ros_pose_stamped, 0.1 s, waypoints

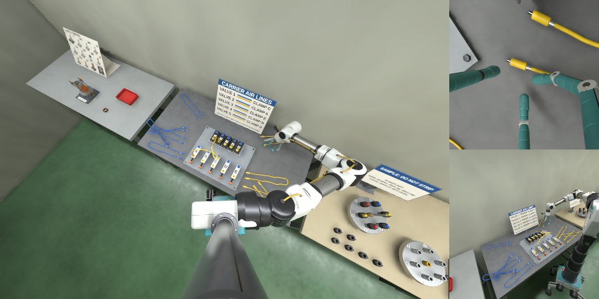R 474 -368 34, 1 26 -97, -7 -96 -26, 45, tips 0 -47 199, 17 10 199, -17 10 200. Base. Head -2 69. Camera 31 -14 1142, 36 -1 -93, -4 -100 -1
pose: {position: {x: 0.4742, y: -0.3685, z: 0.0339}, orientation: {x: -0.991, y: 0.035, z: -0.002, w: 0.129}}
gripper: {position: 0.0449}
thumb: {thumb_x: 0.0000, thumb_y: -0.0467, thumb_z: 0.1992}
index: {index_x: 0.0171, index_y: 0.0102, index_z: 0.1994}
middle: {middle_x: -0.0172, middle_y: 0.0100, middle_z: 0.1998}
base: {forward: 0.0000, left: 0.0000, turn_left: 0.000}
head: {pan: -0.037, tilt: 1.200}

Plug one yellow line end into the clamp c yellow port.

pose: {position: {x: 0.4936, y: -0.3705, z: 0.0461}, orientation: {x: -0.997, y: 0.035, z: -0.001, w: 0.070}}
gripper: {position: 0.0441}
thumb: {thumb_x: 0.0000, thumb_y: -0.0467, thumb_z: 0.1991}
index: {index_x: 0.0167, index_y: 0.0097, index_z: 0.1999}
middle: {middle_x: -0.0168, middle_y: 0.0096, middle_z: 0.1999}
base: {forward: 0.0001, left: 0.0004, turn_left: 0.001}
